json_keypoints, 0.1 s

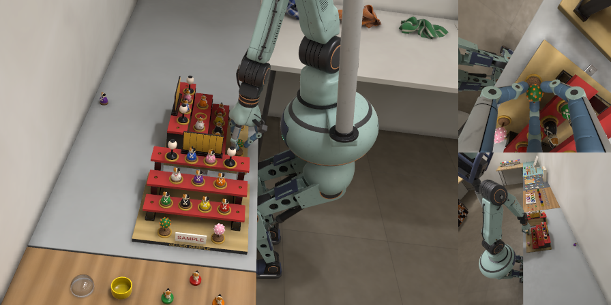R 196 244 798, 4 4 -100, 100 8 4, 24, tips 0 -20 146, 17 10 146, -17 10 146. Base. Camera 280 1530 1808, -3 -77 -63, -99 -5 11
{"arm": {"points": [191.3, 239.7, 917.5, 174.5, 242.6, 796.7, 217.9, 246.2, 798.6], "thumb": [0.0, -20.1, 145.6], "index": [17.5, 9.6, 145.9], "middle": [-16.8, 9.5, 146.0]}, "base": [0.0, 0.0, 0.000]}

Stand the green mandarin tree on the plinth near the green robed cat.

{"arm": {"points": [191.2, 239.7, 914.5, 181.7, 243.2, 794.0, 210.6, 245.6, 795.3], "thumb": [0.0, -10.3, 141.1], "index": [6.4, 2.7, 140.7], "middle": [-5.6, 1.8, 140.0]}, "base": [0.0, 0.2, 0.000]}
